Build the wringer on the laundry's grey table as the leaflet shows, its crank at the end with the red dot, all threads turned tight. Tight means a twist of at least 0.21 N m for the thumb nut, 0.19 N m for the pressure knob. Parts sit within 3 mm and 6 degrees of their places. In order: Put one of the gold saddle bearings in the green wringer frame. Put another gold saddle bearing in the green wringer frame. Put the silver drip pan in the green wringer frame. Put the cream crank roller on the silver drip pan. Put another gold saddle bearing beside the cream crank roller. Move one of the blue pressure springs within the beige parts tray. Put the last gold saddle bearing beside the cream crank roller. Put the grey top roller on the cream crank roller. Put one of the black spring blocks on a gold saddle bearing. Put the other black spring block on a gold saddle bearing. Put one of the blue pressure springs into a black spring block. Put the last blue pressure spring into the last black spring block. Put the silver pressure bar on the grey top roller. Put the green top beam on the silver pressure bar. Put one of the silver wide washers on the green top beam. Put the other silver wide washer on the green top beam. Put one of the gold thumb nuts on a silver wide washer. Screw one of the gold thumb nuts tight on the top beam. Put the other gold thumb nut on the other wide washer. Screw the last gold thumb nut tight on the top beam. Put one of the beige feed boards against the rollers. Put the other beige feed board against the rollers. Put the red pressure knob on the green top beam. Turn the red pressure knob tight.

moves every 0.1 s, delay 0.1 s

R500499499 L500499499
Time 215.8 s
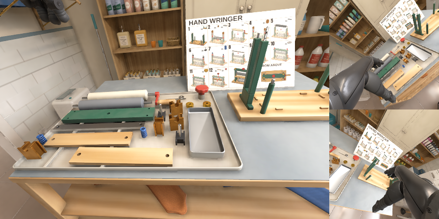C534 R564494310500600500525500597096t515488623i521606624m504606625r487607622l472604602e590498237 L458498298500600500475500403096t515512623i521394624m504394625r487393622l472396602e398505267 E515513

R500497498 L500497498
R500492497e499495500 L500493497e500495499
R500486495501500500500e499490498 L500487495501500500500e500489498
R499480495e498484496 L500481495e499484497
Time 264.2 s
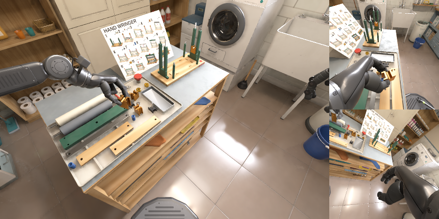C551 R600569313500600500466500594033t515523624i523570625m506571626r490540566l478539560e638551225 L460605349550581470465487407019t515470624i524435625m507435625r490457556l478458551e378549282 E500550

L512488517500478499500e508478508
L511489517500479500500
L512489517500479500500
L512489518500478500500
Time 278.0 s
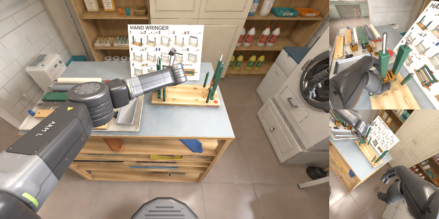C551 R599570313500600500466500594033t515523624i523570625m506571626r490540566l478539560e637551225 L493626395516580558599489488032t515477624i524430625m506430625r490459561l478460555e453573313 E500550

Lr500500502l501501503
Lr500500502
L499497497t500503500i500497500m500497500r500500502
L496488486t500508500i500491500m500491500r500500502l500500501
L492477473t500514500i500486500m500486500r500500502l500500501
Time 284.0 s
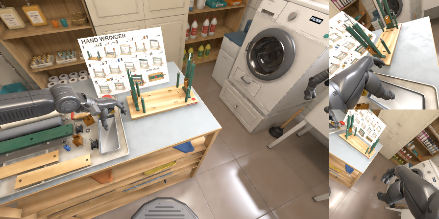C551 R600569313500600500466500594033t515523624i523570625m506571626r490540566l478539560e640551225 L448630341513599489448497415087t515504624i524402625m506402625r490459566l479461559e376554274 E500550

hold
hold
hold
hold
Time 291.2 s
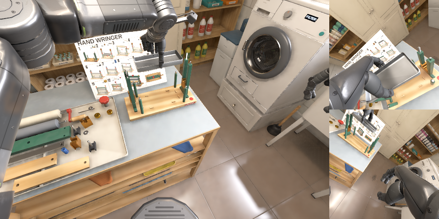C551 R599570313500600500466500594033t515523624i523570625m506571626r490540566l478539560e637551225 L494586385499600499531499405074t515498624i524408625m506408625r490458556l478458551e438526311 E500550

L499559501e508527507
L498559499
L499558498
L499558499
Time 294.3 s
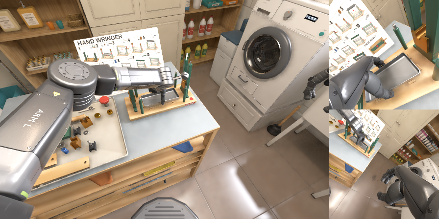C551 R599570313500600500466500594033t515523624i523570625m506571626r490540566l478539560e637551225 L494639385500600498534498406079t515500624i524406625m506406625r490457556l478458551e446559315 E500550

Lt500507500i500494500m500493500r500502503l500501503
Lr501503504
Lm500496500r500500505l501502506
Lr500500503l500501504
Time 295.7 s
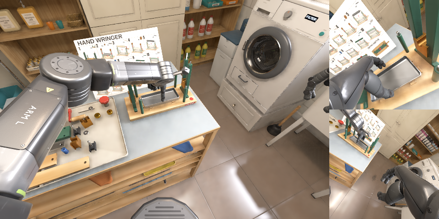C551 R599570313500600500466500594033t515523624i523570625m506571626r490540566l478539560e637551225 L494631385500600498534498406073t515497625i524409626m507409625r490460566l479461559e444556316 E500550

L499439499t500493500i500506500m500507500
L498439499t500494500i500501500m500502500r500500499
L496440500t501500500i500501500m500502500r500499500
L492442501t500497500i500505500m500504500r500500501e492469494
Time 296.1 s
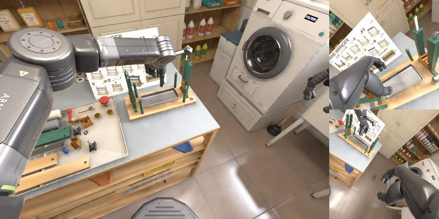C551 R599570313500600500466500594033t515523624i523570625m506571626r490540566l478539560e637551225 L494605385500600498534498406057t515488625i524416626m507417625r490460565l479461559e440540315 E500550

L477450504499500500500t500497500i500504500r500500501
L462461507i500501500m500502500
L449474509498500499500t501489499i499504500m500506499r500500498l500499498
L444483510498500499500t500499500i500502500m500501500r500500499l500499500
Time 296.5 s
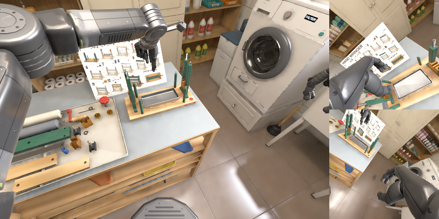C551 R599570313500600500466500594033t515523624i523570625m506571626r490540566l478539560e637551225 L484590387500600497534497406050t515486625i524420626m506421625r490460566l479461559e434533313 E500550

L441489509498499499500i500501500l500500501e464497490
L441492507498499499500r500500501e466497489
L440495504e465499488
L440498502498500499500m500499500e465502487
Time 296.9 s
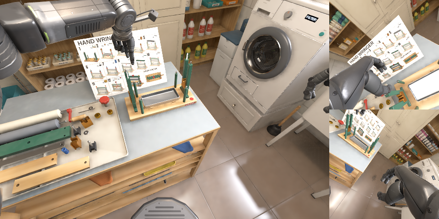C551 R599570313500600500466500594033t515523624i523570625m506571626r490540566l478539560e638551225 L459586391502600494535494406048t515485625i524421626m506422625r490460566l479461560e416531308 E500550

L440500499e465504486
L440502497498499499500e466505484
L440505494e466507483
L441508491498499499500e468506482
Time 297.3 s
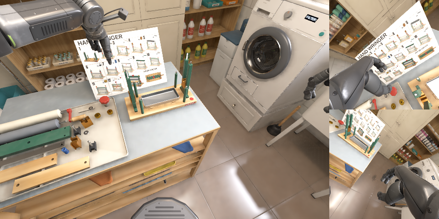C551 R599570313500600500466500594033t515523624i523570625m506571626r490540566l478539560e638551225 L439587390503600492535491407049t515485625i524421626m507421625r490460566l479461560e406533304 E500550

L442511489
L442511487498500499500
L443514485
L445516483498499499500
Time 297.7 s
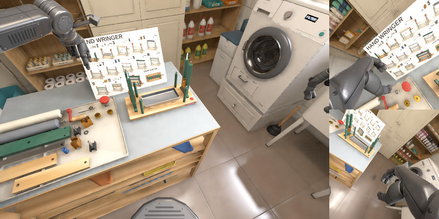C551 R600570313500600500466500594033t515523624i523570625m506571626r490540566l478539560e638551225 L414592385504599489535489407049t515485625i524421626m507421625r490460566l479461560e391537294 E500550

L446518482e475508477
L446519480498499500500
L449520479498500500500
L450522477498500499500
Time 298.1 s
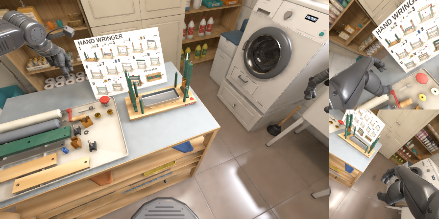C551 R600570313500600500466500594033t515523624i523570625m506571626r490540566l478539560e638551225 L396598379505599487536487408049t515485625i524421626m507421625r490460566l479461560e384539287 E500550

L451523476
L451525475499499499500
L453526474
L454527473498499500500e487510477
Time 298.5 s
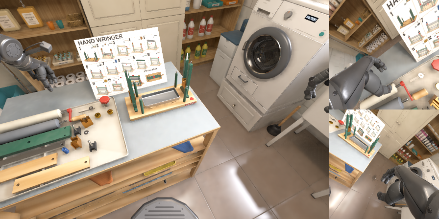C551 R600569313500600500466500594033t515523624i523570625m506571626r490540566l478539560e638551225 L377608369506599486537484408049t515485625i524421626m507421625r490460566l479461560e376545277 E500550

L456527472e487508479
L457527472498500499500
L456529470
L460529472
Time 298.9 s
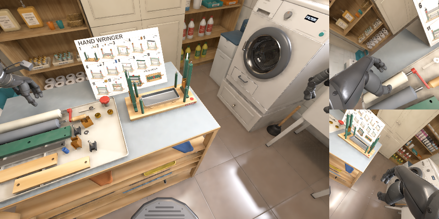C551 R600570313500600500466500594033t515523624i523570625m506571626r490540566l478539560e638551225 L357620357507598483537482409049t515485625i524421626m507421625r490460566l479461560e370550267 E500550

L469531479
L481530487499500500500
L492520495
L498508499
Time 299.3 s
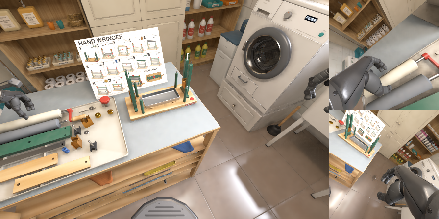C551 R600569313500600500466500594033t515523624i523570625m506571626r490540566l478539560e638551225 L348631351508598482537481409049t515485625i524421626m507421625r490460566l479461560e369554265 E500550

hold
hold
hold
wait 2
L502500501
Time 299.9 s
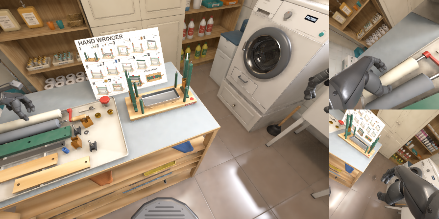C551 R600570313500600500466500594033t515523624i523570625m506571626r490540566l478539560e638551225 L348632351507598482537481409049t515485625i524421626m507421625r490460566l479461560e369555265 E500550

hold
hold
hold
L500507501
L500514502
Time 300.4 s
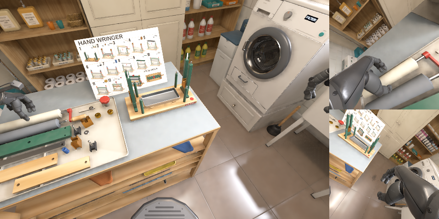C551 R600570313500600500466500594033t515523624i523570625m506571626r490540566l478539560e638551225 L348632351507598482537481409049t515485625i524421626m507421625r490460566l479461560e369555265 E500550

L500518502
L501516502501499500500
L500515501
L500514500
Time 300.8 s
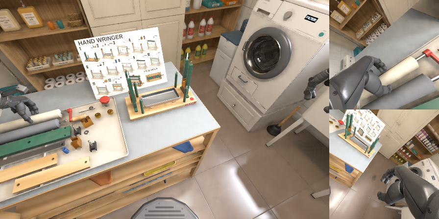C551 R600570313500600500466500594033t515523624i523570625m506571626r490540566l478539560e638551225 L348638351507598482537481409049t515485625i524421626m507421625r490460566l479461560e370557267 E500550

L500508500
L501503500
hold
hold
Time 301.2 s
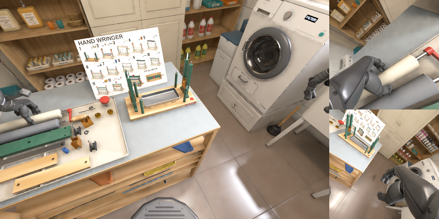C551 R600570313500600500466500594033t515523624i523570625m506571626r490540566l478539560e638551225 L348641352507598483537482409048t515485625i523422626m507421625r490460566l479461560e371558268 E500550

Lt500494500i500505500m500505500
hold
Li500505500m500505500
Lt500501500i500506500m500505500
Lt500494499i500504499m500503499
Lt501482496i499508498m500507497r500500498l500500498
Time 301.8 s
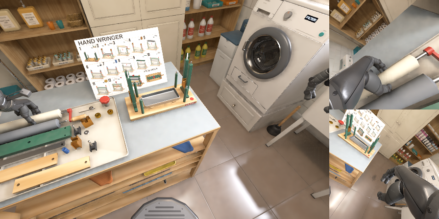C551 R600570313500600500466500594033t515523624i523570625m506571626r490540566l478539560e638551225 L348642352507598483537481409040t515482625i524427626m507427626r490460566l479461560e371558268 E500550

Lt502470492i499512497m499512496r500500497l501500497
Lt503469491i499514497m499513496
Lt503469491i499515497m499514496r500500497l501499497
Lt503470491r500500497
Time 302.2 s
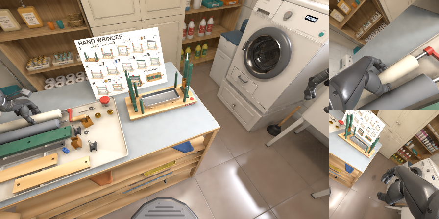C551 R600570313500600500466500594033t515523624i523570625m506571626r490540566l478539560e638551225 L348642351507598483537481409037t515479624i524427625m506427625r490460563l479461557e371559268 E500550

Li498516496l500500498
Lr500500497l500500498
hold
L500496500r500499497l500499498
L501482500e497491497
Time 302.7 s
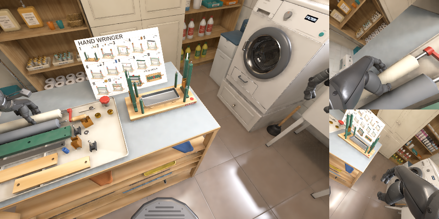C551 R600570313500600500466500594033t515523624i523570625m506571626r490540566l478539560e638551225 L348642351507598483537481409037t515479624i524427625m506427625r490460559l479460554e371559268 E500550

L503465501e495485492
L513448504r499499498l500499498e494479488
L524442506
L535443508
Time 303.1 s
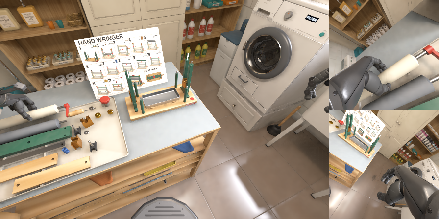C551 R600569313500600500466500594033t515523624i523570625m506571626r490540566l478539560e639551225 L352629352508598483537481409037t515479624i524427625m506427625r490459557l478459552e369552264 E500550

L540447510r500498499
L543451511499501500500
L544452511
L544453511
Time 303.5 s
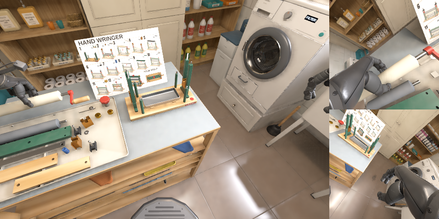C551 R600570313500600500466500594033t515523624i523570625m506571626r490540566l478539560e638551225 L364612355507598483537482409037t515479624i524427625m506427625r490457556l478459551e369548263 E500550

L546454511e507484512
L547456511e509482515
L548458511e511483518
L549460512e514482522
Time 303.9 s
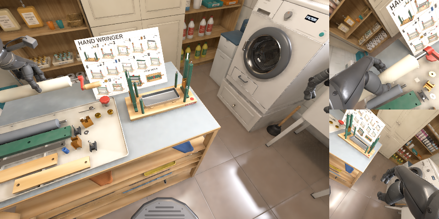C551 R600570313500600500466500594033t515523624i523570625m506571626r490540566l478539560e638551225 L381596359507598483537481409037t515479624i524427625m506427625r490457556l478459551e371542268 E500550

L551462512500501500500e516481523
L552464512e518480523
L553467512e521481525
L555468513e525480527
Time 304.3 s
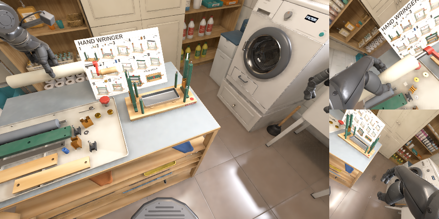C551 R600570313500600500466500594033t515523624i523570625m506571626r490540566l478539560e638551225 L400582364507598483536481409037t515479624i524427625m506427625r490457556l478459551e377536276 E500550

L555471513e528481528
L556475513e530484528
L556478513e532485527
L557483513e536485527
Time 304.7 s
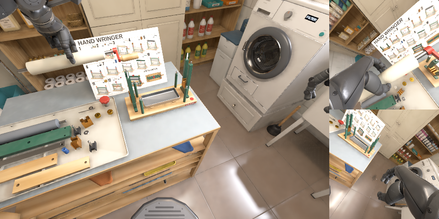C551 R600570313500600500466500594033t515523624i523570625m506571626r490540566l478539560e638551225 L422572369507598483536481409037t515479624i524427625m506427625r490457556l478459551e387529287 E500550

L559485513e539488527
L560490513e541490525
L559494513e543493524
L558499514500501500500e545495522
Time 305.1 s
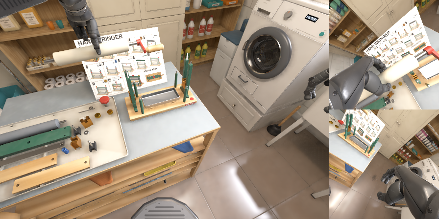C551 R600570313500600500466500594033t515523624i523570625m506571626r490540566l478539560e638551224 L445567375507598483536481409037t515479624i524427625m506427625r490457556l478459551e402524298 E500550

L558503513e547500522
L558507513e549503520
L557511513e552506518
L555514513e553511516
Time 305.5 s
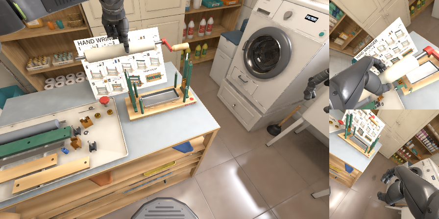C551 R599570313500600500466500594033t515523624i523570625m506571626r490540566l478539560e638551224 L468569380507598482535481408037t515479624i524427625m506427625r490457556l478459551e420524307 E500550

L555518512e554513512
L553521511e555516509
L548525511e554519506
L532530507501501500500e536523505
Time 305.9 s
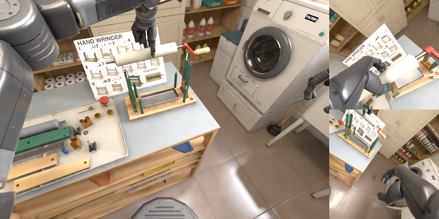C551 R599570313500600500466500594033t515523624i523570625m506571626r490540566l478539560e637551224 L490577386507598482535481408037t515479624i524427625m506427625r490457556l478459551e441529312 E500550

L515532503e516521504
L501523500e503512502
L497507499
hold
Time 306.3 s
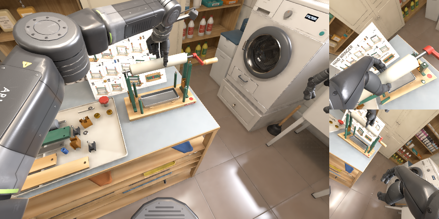C551 R599570313500600500466500594033t515523624i523570625m506571626r490540566l478539560e637551224 L498590388506598482534481408037t515479624i524427625m506427625r490457556l478459551e450536314 E500550

hold
hold
hold
hold
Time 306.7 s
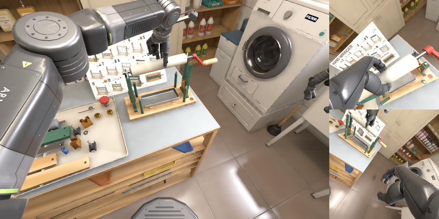C551 R599570313500600500466500594033t515523624i523570625m506571626r490540566l478539560e637551224 L499590388507598483534482408037t515479624i524427625m506427625r490457556l478459551e450536314 E500550

L497496498
hold
hold
hold
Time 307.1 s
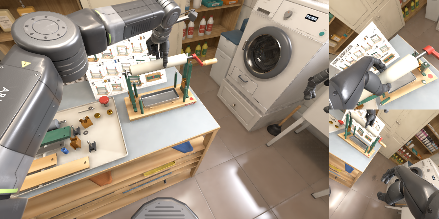C551 R599570313500600500466500594033t515523624i523570625m506571626r490540566l478539560e637551224 L498590388507598483534482408037t515479624i524427625m506427625r490457556l478459551e449536314 E500550

L499496498
hold
L499497498
L499500496499500501500
L499501496
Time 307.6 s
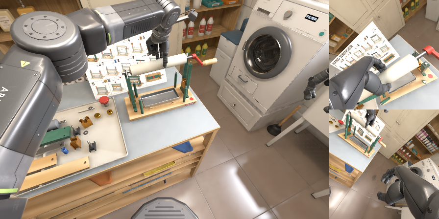C551 R599570313500600500466500594033t515523624i523570625m506571626r490540566l478539560e637551224 L498590388506598483534481408037t515479624i524427625m506427625r490457556l478459551e449536314 E500550

L499500496499501501500
L499497498
hold
hold
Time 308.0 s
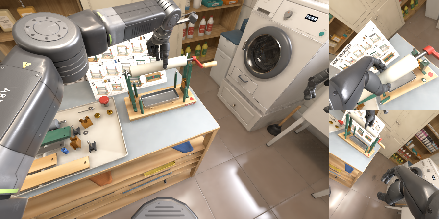C551 R599570313500600500466500594033t515523624i523570625m506571626r490540566l478539560e637551224 L498591387505598482534481408037t515479624i524427625m506427625r490457556l478459551e450536314 E500550

L499505499
L499514500
L499521499
L499521499
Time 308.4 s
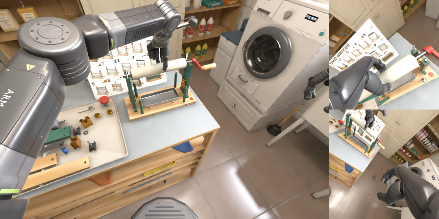C551 R599570313500600500466500594033t515523624i523570625m506571626r490540566l478539560e637551225 L498595387505598482534481408037t515479624i524427625m506427625r490457556l478459551e450538314 E500550

L498521498
L498521499
L498521499
L499521499
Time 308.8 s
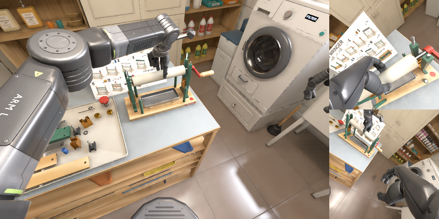C551 R599570313500600500466500594033t515523624i523570625m506571626r490540566l478539560e637551224 L498605387505598482534481408037t515479624i524427625m506427625r490457556l478459551e449543315 E500550

L499521499e505511501
L499520499e506510501
L499520498e504514501
L499518498e503518501
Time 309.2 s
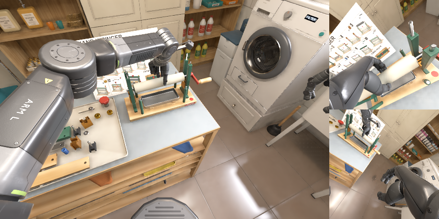C551 R599570313500600500466500594033t515523624i523570625m506571626r490540566l478539560e637551224 L498615387505598482534481408037t515479624i524427625m506427625r490457556l478459551e450548315 E500550

L499512499
L498508499
L499502498500500500500
hold
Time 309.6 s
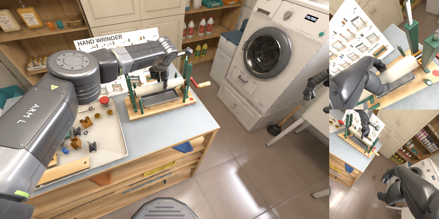C551 R599570313500600500466500594033t515523624i523570625m506571626r490540566l478539560e637551224 L498621387505598482534481408037t515479624i524427625m506427625r490457556l478459551e450554315 E500550

hold
L499497499
hold
L499499499t501484497i499508499m500507498
Lt500499500i500500501m500501500
Lt500501500i500499500m500499500
Lt500501500i500498500m500498500
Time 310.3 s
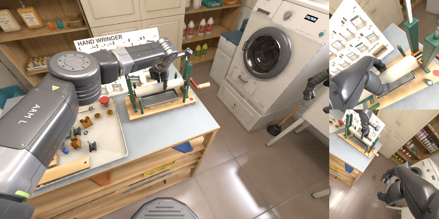C551 R599570313500600500466500594033t515523624i523570625m506571626r490540566l478539560e637551225 L498621388505598482534481408039t515481625i523427626m506427625r490457556l478459551e451554316 E500550

Lt500501500m500498500
Lt500502500i500497500m500497500
Lt500507500i500494500m500494500r500502504l500500502
Lt500506500i500495500m500496500l500501503
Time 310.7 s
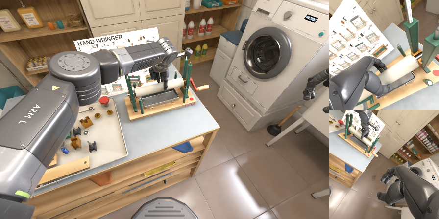C551 R599570313500600500466500594033t515523624i523570625m506571626r490540566l478539560e637551225 L498621387505598481534481408045t515483625i523424626m506423626r490457556l478459551e451554316 E500550

Lt500503500r500502507l501502506
hold
Lt500499500r500501504l500500503
Lr500500502l500500502
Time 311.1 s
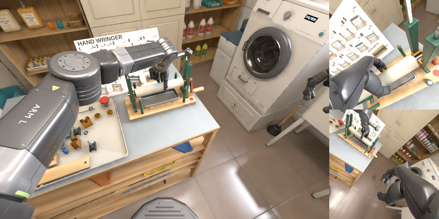C551 R599570313500600500466500594033t515523624i523570625m506571626r490540566l478539560e637551225 L498621387505598481534481408052t515487625i523420626m506420626r490460564l478460557e451554316 E500550

Lr500500502l500500502
Lr500500502
hold
Lt500497500i500503500m500503500l500500501
Lt500495500i500505500m500506500
Li500505500
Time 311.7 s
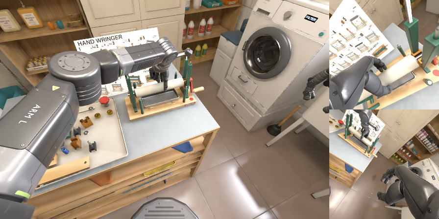C551 R599570313500600500466500594033t515523624i523570625m506571626r490540566l478539560e637551225 L498621387505598481534481408049t515486625i523421626m506421626r490460566l478461559e451554316 E500550

Lt500495500i500506500m500506500
Lt500495500i500506500m500506500
Li500506500m500501500
Lt500496499i500503499m500502499
Lt501490498i500504499m500505498r500500498l501500498
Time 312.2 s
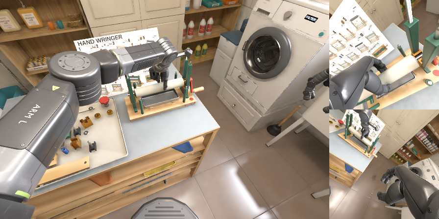C551 R599570313500600500466500594033t515523624i523570625m506571626r490540566l478539560e637551225 L498621387505598481534481408040t515482625i524427626m506426626r490460566l478461560e451554315 E500550

Lt501485497i499507498m500508497r500500497
Lt501485497l501500497
L499498499501500500500t501485497i499509498m500509498r500500497
L500498498506500502500r500500497l501500498
L500498497512500504500t501485497l500500498
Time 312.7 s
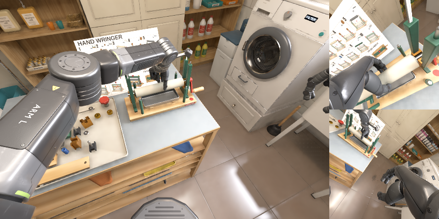C551 R599570313500600500466500594033t515523624i523570625m506571626r490540566l478539560e637551225 L498622387505598482534481408038t515481624i524427625m507427625r490460563l479461557e451554315 E500550

L500498495515500505500r500500497l500500498
L500498495516500506500
L501498495516500506500r500499497l500499498
L501498495516500506500e502493500
